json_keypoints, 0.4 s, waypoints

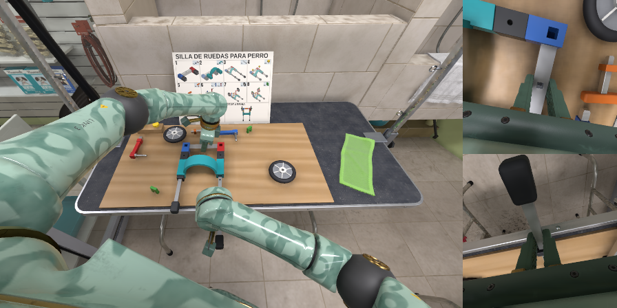R 335 150 31, 30 14 -94, -40 92 1, 11. L 571 327 27, -9 24 -97, 92 39 0, 22. Base. Head 22 50. Camera 134 29 599, 59 24 -77, 38 -93 0
{"right": {"points": [299.3, 132.9, 144.3, 341.7, 135.7, 31.0, 329.2, 164.0, 31.3]}, "left": {"points": [582.6, 298.3, 142.5, 590.4, 334.9, 26.6, 552.1, 318.7, 26.4]}, "base": [0.0, 0.0, 0.000], "head": [0.385, 0.876]}

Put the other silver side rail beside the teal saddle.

{"right": {"points": [307.7, 135.5, 145.4, 348.3, 144.1, 32.4, 340.1, 162.3, 32.6]}, "left": {"points": [582.9, 298.7, 142.7, 580.9, 331.2, 26.8, 562.1, 323.3, 26.7]}, "head": [0.382, 0.876]}
